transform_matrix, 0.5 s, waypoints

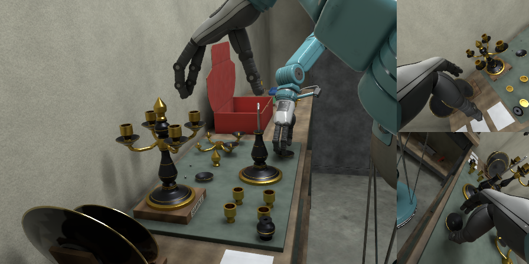R 362 -167 45, 0 0 -100, 19 98 0, 61, tips 15 8 124, 21 85 126, 4 85 125. L 417 298 312, 0 0 -100, -100 0 0, 96, tips 15 12 123, 21 -106 124, 4 -106 125. Camera 268 810 408, 34 -89 -30, -94 -33 -8
right matrix: -0.982 0.190 -0.002 0.362 0.190 0.982 -0.001 -0.167 0.002 -0.002 -1.000 0.045; gripper: 0.061; thumb: 0.015 0.008 0.124; index: 0.021 0.085 0.126; middle: 0.004 0.085 0.125
left matrix: 0.000 -1.000 0.000 0.417 -1.000 0.000 0.000 0.298 0.000 0.000 -1.000 0.312; gripper: 0.096; thumb: 0.015 0.012 0.123; index: 0.021 -0.106 0.124; middle: 0.004 -0.106 0.125

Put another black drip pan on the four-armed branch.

right matrix: -0.982 0.189 -0.002 0.362 0.189 0.982 -0.002 -0.167 0.002 -0.002 -1.000 0.025; gripper: 0.062; thumb: 0.014 0.007 0.124
left matrix: 0.000 -1.000 0.001 0.417 -1.000 0.000 0.000 0.298 0.000 -0.001 -1.000 0.312
